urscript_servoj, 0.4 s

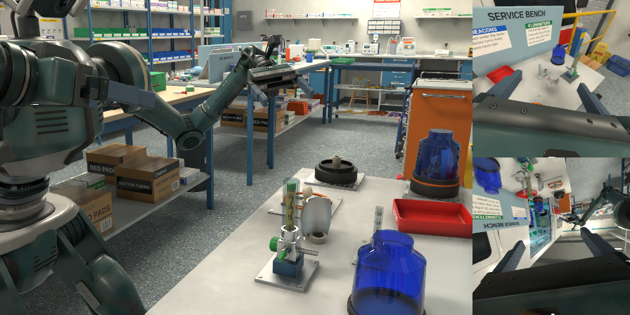R joints 37 80 -14 123 -40 54 -47, 379 -186 343, 25 92 -29, -97 23 -10, 110. L joints 6 52 37 114 -79 80 -36, 431 371 280, 68 -64 -36, -72 -69 -13, 110. Torso joints 380. Base. Camera 773 -662 433, -40 87 -27, 91 42 0
servoj([0.6430, 1.3929, -0.2385, 2.1462, -0.6967, 0.9417, -0.8287]) # right
rq_move(0) # right
servoj([0.1011, 0.9122, 0.6402, 1.9825, -1.3735, 1.4023, -0.6304]) # left
rq_move(0) # left
set_torso([0.380])
set_base([0.000, 0.000, 0.0000])

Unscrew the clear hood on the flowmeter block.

servoj([0.6459, 1.3910, -0.2405, 2.1461, -0.6992, 0.9427, -0.8263]) # right
servoj([0.1010, 0.9117, 0.6404, 1.9817, -1.3733, 1.4023, -0.6314]) # left
set_base([0.018, 0.066, -0.0557])
